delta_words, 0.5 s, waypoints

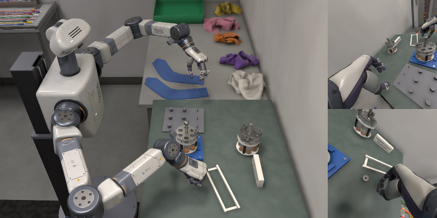R 82 1032 782, 1 100 0, 100 -1 -5, 7, tips 15 31 124, 15 62 125, 7 44 66, -10 40 58, -22 40 53. L 117 887 1264, -1 95 -30, -80 17 58, 38, tips 15 -21 124, 24 -73 126, 6 -73 125, -10 -40 66, -21 -39 59. Camera 1069, -3 65 76, 100 4 0

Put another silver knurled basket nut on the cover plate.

R left 25 up 71 away 91 cw 1 close 7t501508498i501494498m500500500r500502499l500501499 L right 0 open 1t500501500i500499500m500499500r500500499l500500500
